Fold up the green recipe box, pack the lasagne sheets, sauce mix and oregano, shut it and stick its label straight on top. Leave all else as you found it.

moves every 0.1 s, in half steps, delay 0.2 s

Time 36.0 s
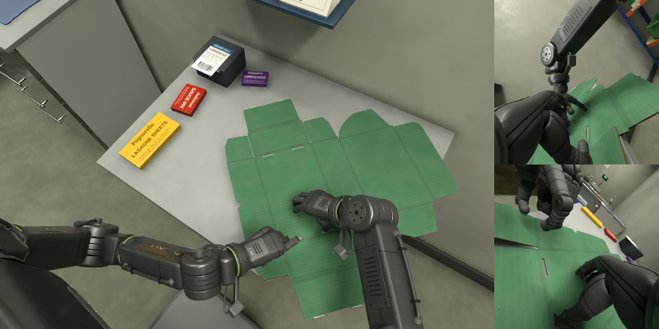C562 R520684303500600500421500561070t512500605i517582606m504582605r490583602l477583588e537635218 L498673287535592517417539461030t512490591i513432591m505463563r492466556l482467550e391663294

L442498617498522509500e420422603
L457500622498522509500e436416598
L469504628497522507500e452412590
L479504629497520507500e469412583
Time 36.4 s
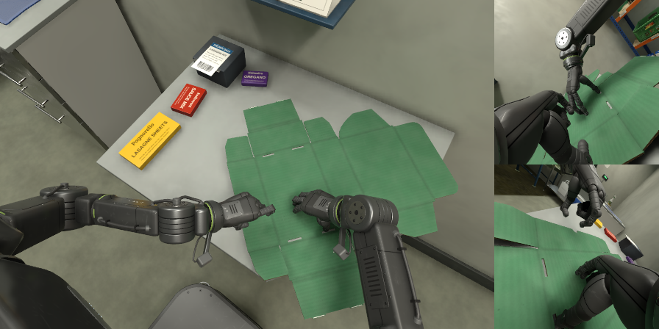C562 R520684304500600500421500561070t512500605i517582606m504582605r490583602l477583588e537635218 L486673305532594511410534472030t513490591i513432591m505463563r492466556l482467550e377651311

L486504632497520507500
L490504631497520507500
L490506631497522507500
L490506631497520507500
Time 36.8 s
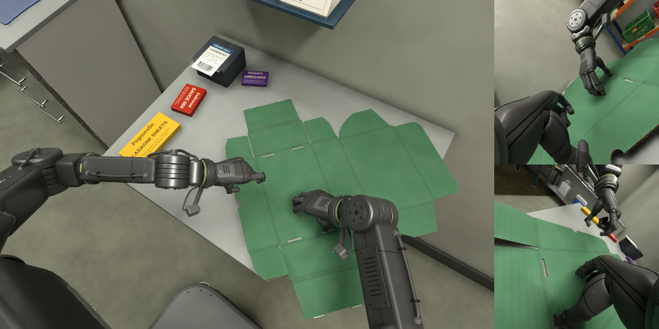C562 R520684304500600500421500561070t512500605i517582606m504582605r490583602l477583588e537635218 L483674327530595506406530483030t513490591i513432591m505463563r492466556l482467550e373636324

L488504634497518507500
R503504495505500503500 L490504633499512504500
R503502495508500508500 L489508629
R505500495511500512500 L493530608500504500500
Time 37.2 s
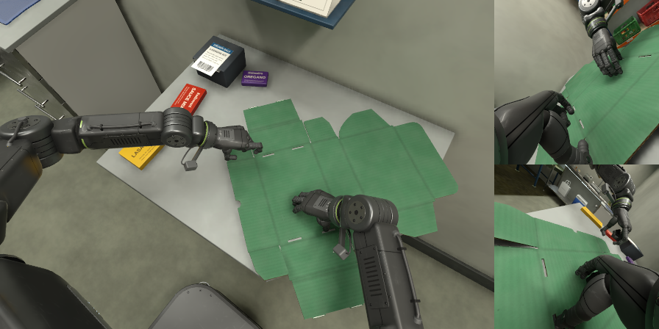C562 R520684304500600500421500561070t512499605i517582606m504582605r490583602l477583588e537635218 L481676349526597502404526493030t513490591i513432591m505463563r492466556l482467550e377625332

R505500495511500514500t500496499i500501499m500501500 L496550583
Rt500496499 L499558543
R503504495506498507500t500495499 L500550508
R499504496t500494499 L489532478
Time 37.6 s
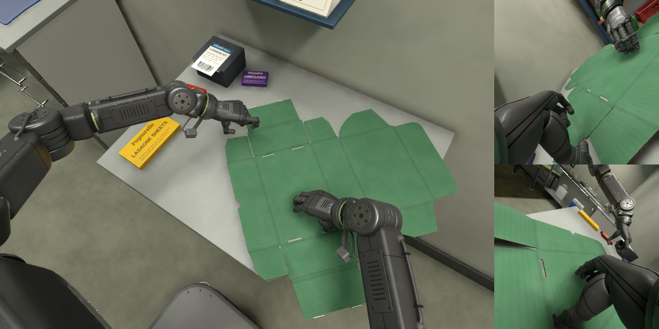C562 R520683304494600505421492561071t513499605i517582606m504583605r490583602l477583588e537636215 L479681368526597500404526496030t513490591i513432591m505463563r492466556l482467550e384628332

R496506499 L471516459
R490504502501500504500t500496499 L452504447
R488504503 L436500442
R487504505 L427498438
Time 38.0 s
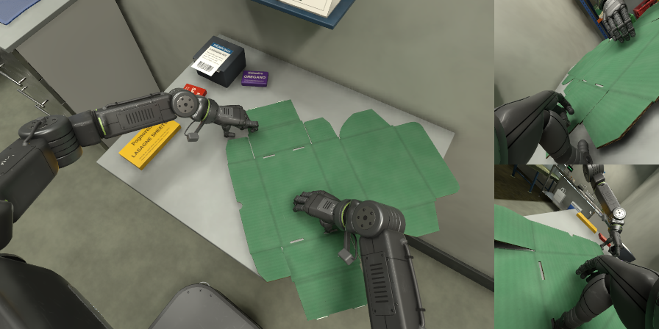C562 R520683304493600507421490560077t512494604i517583605m504583605r490583602l477583588e536637216 L477686365526597501403526496030t513490591i513432591m505463563r492466556l482467550e379629330

R485502507t501502500 L424500435
R483502508t501505501 L425498430
R483502508t502508502 L430500431
Rt501508502 L450498450
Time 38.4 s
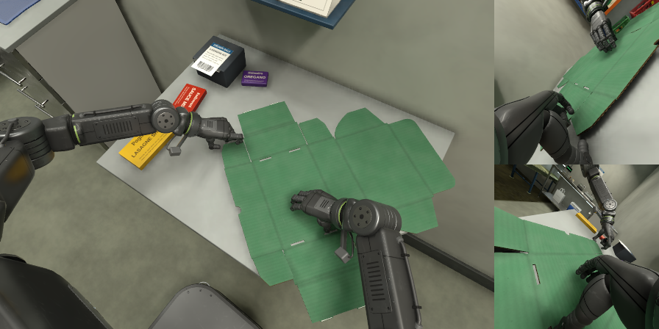C562 R518684305492600506421490561081t512488602i517583605m504583605r490583602l477583588e536637217 L465686355526597502404526496029t512490591i513432591m505463563r492466556l482467550e365626328

Rt502509502 L473500471
Rt502510502
Rt502510502
Rt502511502
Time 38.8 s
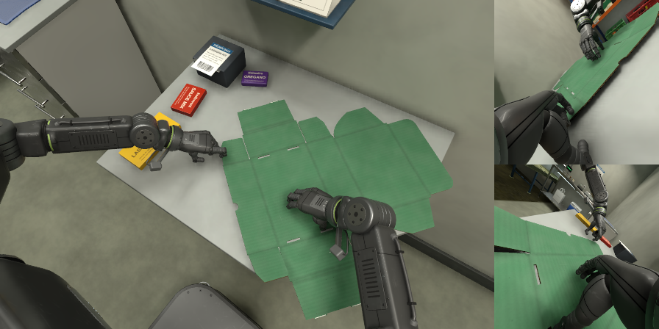C562 R516683306492600506421490561080t512491603i517583605m504583605r490583602l477583588e535637217 L457686347526597501404526496029t512490591i513432591m505463563r492466556l482467550e358623326

Rt501511502
Rt501512502
L502494500
Rt501513502 L514474509498496500500
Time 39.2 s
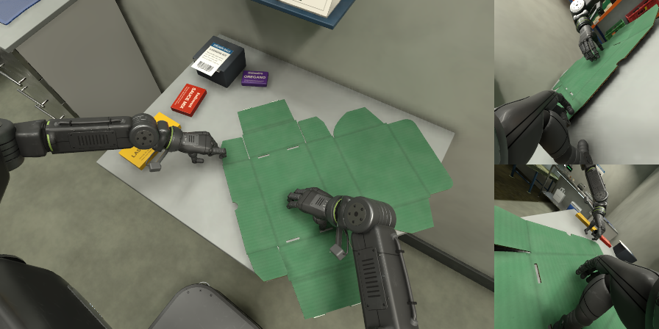C562 R516683306493600506421491561078t513492603i517583605m504583605r490583602l477583588e535637217 L457686347526597501403526496029t512490591i513432591m505463563r492466556l482467550e358623326

L529454518498490502500
Rt501513502 L550458530495480507500
Rt501512502 L568476538494470511500
L580494546493462516500e585526522
